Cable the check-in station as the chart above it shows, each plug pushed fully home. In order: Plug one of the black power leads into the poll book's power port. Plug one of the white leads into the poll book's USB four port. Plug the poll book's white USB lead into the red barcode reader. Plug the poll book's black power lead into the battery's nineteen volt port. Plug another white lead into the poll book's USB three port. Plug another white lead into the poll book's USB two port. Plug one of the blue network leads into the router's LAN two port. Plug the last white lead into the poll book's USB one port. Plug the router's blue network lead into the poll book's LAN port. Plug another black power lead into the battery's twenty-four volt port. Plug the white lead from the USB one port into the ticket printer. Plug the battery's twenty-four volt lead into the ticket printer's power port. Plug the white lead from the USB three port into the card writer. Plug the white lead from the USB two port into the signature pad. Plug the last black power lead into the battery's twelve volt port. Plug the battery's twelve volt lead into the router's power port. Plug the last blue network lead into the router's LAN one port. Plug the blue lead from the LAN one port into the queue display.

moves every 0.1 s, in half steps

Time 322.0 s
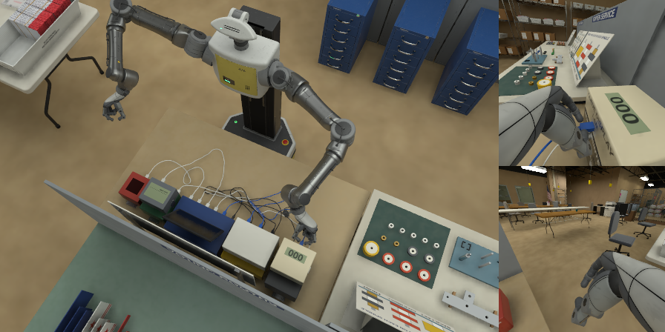C564 R316900512502585447400500496010t517532622i518570623m507547580r489543571e335827621 L537915359473579445407495537009t517466622i518431623m507452569r489454561e583855459

L527438556501510497500i500498500m500502508r500501506
L520444573503522496500m500500506r500501506
L497456594504534495500m500499504r500501505
L471468605504542495500r500501503
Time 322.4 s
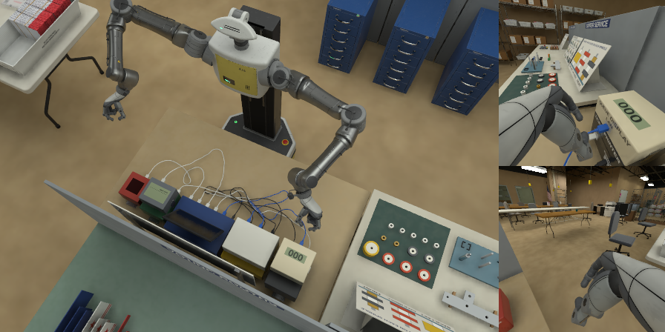C564 R316900512502585447400500496010t517532622i518570623m507547580r489543571e335827621 L539904374468580450414497550012t516469622i518429624m507453578r489456570e594844471

L449478605505546493500m500500502
L439484599505546493500
L442488589503542494500
L450492578503536496500
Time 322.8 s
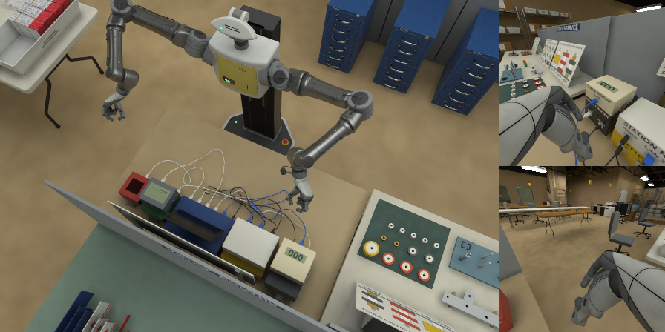C564 R315900512502585447400500496010t517532622i518570623m507547580r489543571e335826621 L528901395459583463433500574012t516469622i518429624m507453580r489456571e600836481

L459494564503530496500
L470494547503522496500
L483496524r500500501
hold
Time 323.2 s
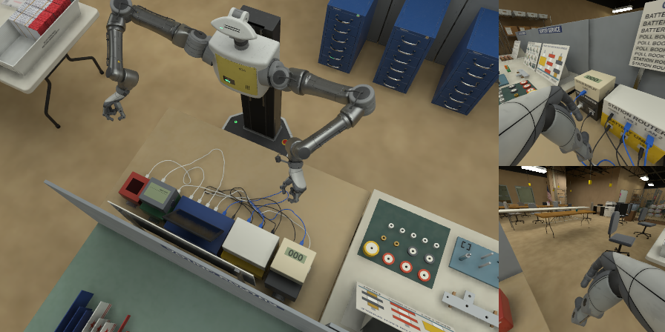C564 R316900512502585447400500496010t517532622i518570623m507547580r489543571e335826621 L521900405456585471445501584012t516469622i518429624m507453580r489457571e601834484

hold
hold
hold
hold
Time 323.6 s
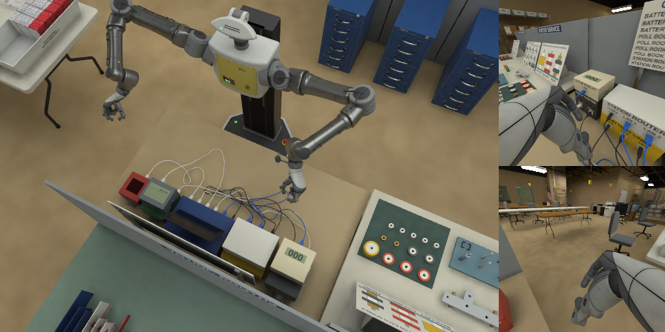C564 R316900512502585447400500496010t517532622i518570623m507547580r489543571e335826621 L521900405456585471446500584012t516469622i518429624m507453580r489456572e601834484

hold
hold
hold
hold
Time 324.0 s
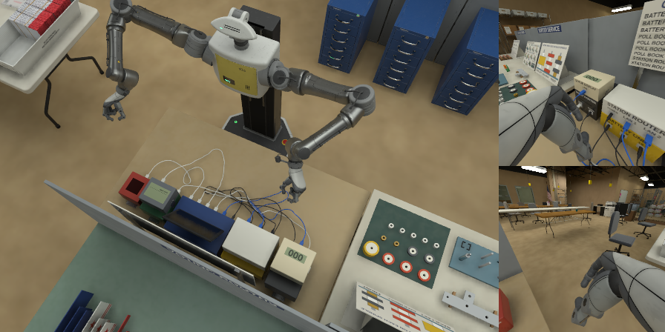C564 R316900512502585447400500496010t517532622i518570623m507547580r489543571e335826621 L521900405456585471446500584012t516469622i518429624m507453580r489456572e601834484

hold
hold
hold
hold
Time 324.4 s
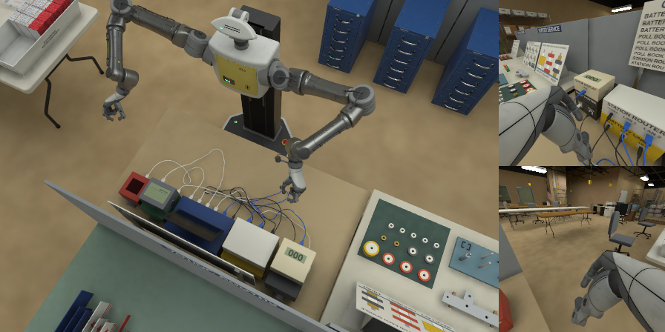C564 R316900512502585447400500496010t517532622i518570623m507547580r489543571e335826621 L521900405456585471446500584012t516469622i518429624m507453580r489456572e601834484

done
